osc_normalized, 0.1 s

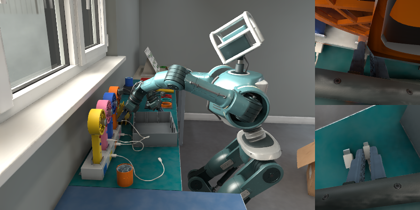R 371 -316 16, -56 11 -82, 19 98 1, 11. L 608 -30 113, 58 -2 -82, -3 -100 0, 11. Base. Camera 402 1183 631, 1 -94 -34, -100 -2 2

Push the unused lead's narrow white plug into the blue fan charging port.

[0.000, 0.000, 0.000, 0.000, 0.000, 0.000, 1.00, 0.000, 0.000, 0.000, 0.000, 0.000, 0.000, 0.51, 0.000, 0.000, 0.000]
